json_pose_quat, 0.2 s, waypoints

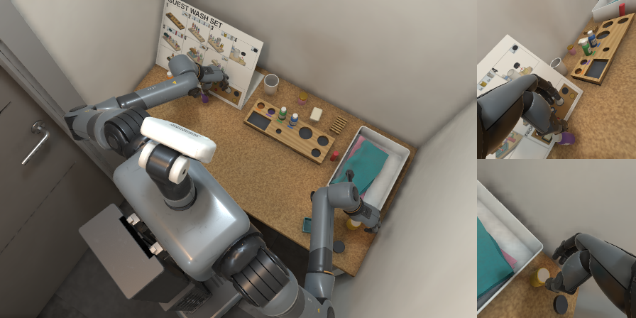R 495 -293 106, -1 0 -100, 46 -89 0, 42, tips 17 18 124, 26 76 125, 6 76 124, -15 76 121. L 436 397 122, -1 0 -100, -98 20 1, 44, tips 17 -16 124, 26 -77 125, 6 -77 124, -15 -77 121. Base. Camera -6 -244 1408, 24 27 -93, 76 -66 0
{"right": {"position": [0.495, -0.293, 0.106], "rotation": [0.001, -0.972, -0.235, 0.003], "gripper": 0.042, "thumb": [0.017, 0.018, 0.124], "index": [0.026, 0.076, 0.125], "middle": [0.006, 0.076, 0.124], "ring": [-0.015, 0.076, 0.121]}, "left": {"position": [0.436, 0.397, 0.122], "rotation": [0.003, 0.634, -0.773, -0.001], "gripper": 0.044, "thumb": [0.017, -0.016, 0.124], "index": [0.026, -0.077, 0.125], "middle": [0.006, -0.077, 0.124], "ring": [-0.015, -0.077, 0.121]}, "base": [0.000, 0.000, 0.000]}

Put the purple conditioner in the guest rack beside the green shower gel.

{"right": {"ring": [-0.016, 0.076, 0.121]}, "left": {"position": [0.427, 0.429, 0.118], "rotation": [0.003, 0.628, -0.778, -0.001], "index": [0.026, -0.078, 0.125], "ring": [-0.016, -0.077, 0.121]}}
